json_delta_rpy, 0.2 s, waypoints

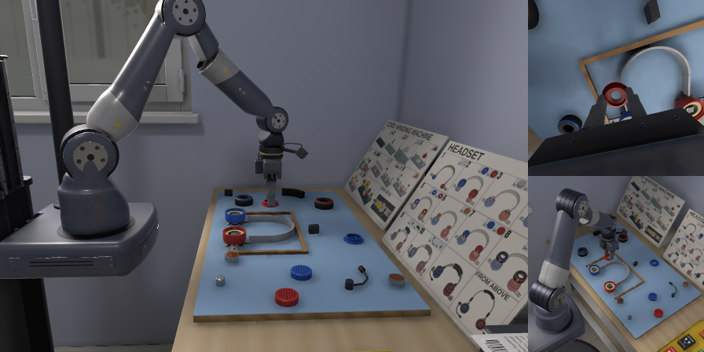R 474 176 80, 0 1 -100, 0 -100 -1, 37. Base. Camera 396 -834 409, 6 97 -25, 100 -6 1

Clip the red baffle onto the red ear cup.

{"arm": {"position": {"x": -27.4, "y": -48.1, "z": 4.4}, "rotation": {"roll": -0.2, "pitch": 0.1, "yaw": 0.0}, "grip": 0.24}, "base": {"forward": 0.0, "left": 0.1, "turn_left": 0.0}}
